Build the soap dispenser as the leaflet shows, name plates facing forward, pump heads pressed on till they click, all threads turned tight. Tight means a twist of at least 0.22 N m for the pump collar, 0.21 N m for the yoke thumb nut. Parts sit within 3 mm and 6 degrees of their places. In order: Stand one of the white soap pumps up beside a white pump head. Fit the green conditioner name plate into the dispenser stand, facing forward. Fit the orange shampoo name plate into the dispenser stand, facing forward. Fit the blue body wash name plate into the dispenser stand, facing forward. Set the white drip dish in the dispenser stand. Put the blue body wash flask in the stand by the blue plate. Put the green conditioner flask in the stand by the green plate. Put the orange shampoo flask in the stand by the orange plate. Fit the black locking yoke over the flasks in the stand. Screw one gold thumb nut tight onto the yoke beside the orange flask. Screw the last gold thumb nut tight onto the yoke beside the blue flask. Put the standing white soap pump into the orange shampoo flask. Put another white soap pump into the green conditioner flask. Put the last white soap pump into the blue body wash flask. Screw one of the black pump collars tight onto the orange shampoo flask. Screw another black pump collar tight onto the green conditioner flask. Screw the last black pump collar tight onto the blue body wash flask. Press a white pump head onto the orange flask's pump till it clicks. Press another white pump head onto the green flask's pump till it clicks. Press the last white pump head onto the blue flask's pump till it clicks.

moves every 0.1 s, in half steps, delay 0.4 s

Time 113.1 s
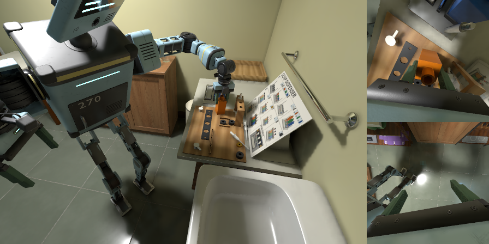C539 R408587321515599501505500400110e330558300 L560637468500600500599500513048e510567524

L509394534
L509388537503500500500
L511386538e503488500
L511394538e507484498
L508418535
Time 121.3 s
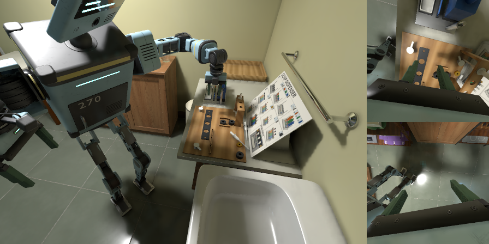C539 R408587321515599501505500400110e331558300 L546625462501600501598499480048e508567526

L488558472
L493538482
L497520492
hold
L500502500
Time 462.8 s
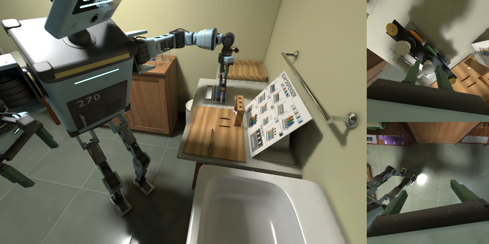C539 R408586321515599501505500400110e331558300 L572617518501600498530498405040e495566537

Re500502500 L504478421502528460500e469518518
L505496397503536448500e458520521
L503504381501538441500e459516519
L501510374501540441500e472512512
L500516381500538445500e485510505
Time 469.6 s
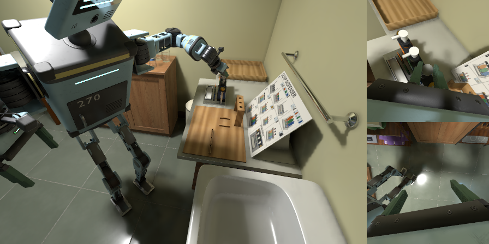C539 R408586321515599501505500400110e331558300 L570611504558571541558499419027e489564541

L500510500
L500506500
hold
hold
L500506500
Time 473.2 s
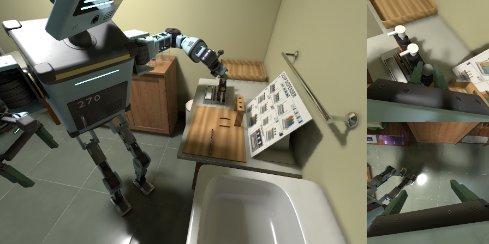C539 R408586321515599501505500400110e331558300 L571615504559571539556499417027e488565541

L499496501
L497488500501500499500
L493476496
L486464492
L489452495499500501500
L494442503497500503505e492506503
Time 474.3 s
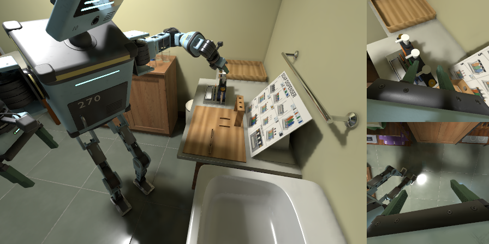C539 R408587321515599501505500400110e331559300 L568601504555575537556500417046e486565542

L508482527463500553500
L505486521473500540500
L502490513484500523500
L500496508493500510500
hold
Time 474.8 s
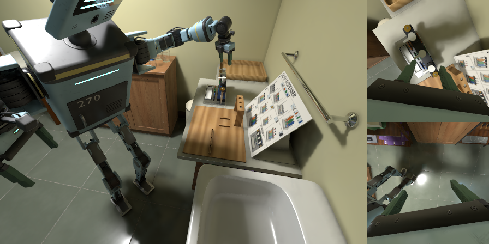C539 R408587321515599501505500400110e331558300 L570593512512599507556499417059e496564537

hold
hold
hold
hold
hold
hold
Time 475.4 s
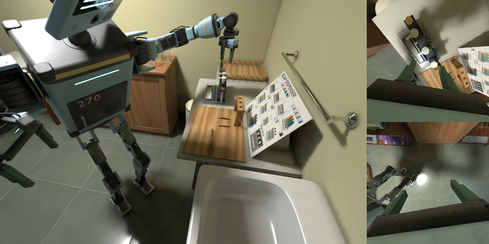C539 R408586321515599501505500400110e331558300 L570592514501600499556499417059e499563534

L501500501
hold
hold
hold
hold
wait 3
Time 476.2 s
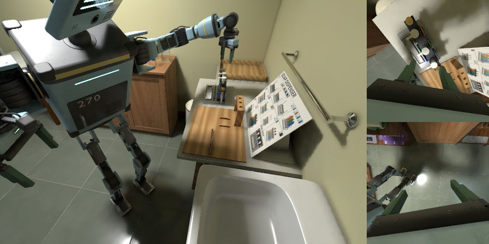C539 R408586321515599501505500400110e331558300 L571592514501600499556499417059e499563534

hold
hold
hold
hold
hold
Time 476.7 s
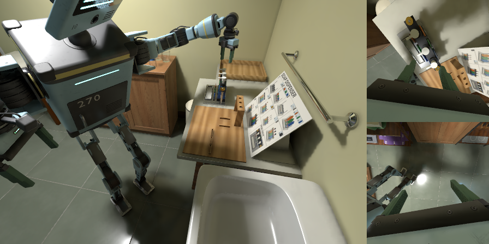C539 R408586321515599501505500400110e331558300 L571592514501600499556499417059e499563534

done
